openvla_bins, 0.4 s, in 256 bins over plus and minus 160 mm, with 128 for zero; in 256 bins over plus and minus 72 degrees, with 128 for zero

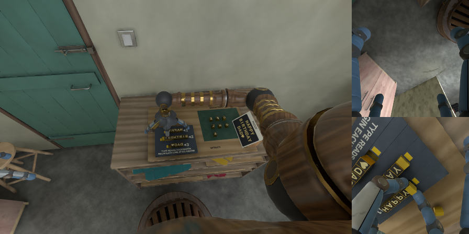R -54 82 909, 0 57 82, -11 -82 57, 21, tips 0 -19 180, 129 0 170, 0 21 180, -129 0 170. L -624 237 500, 0 57 82, 96 -23 16, 195, tips 0 110 179, 110 0 179, 0 -110 179, -110 0 179. Base. Head -16 55. Camera 848, 0 -57 -82

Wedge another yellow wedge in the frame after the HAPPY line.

128 120 117 128 128 128 9 128 134 126 134 128 124 128 120 125 122 128 124 128 128 128 128 128 128 255 128 128 128 128 128 128 128 128 128 128 128 128 128 128 128 128 128
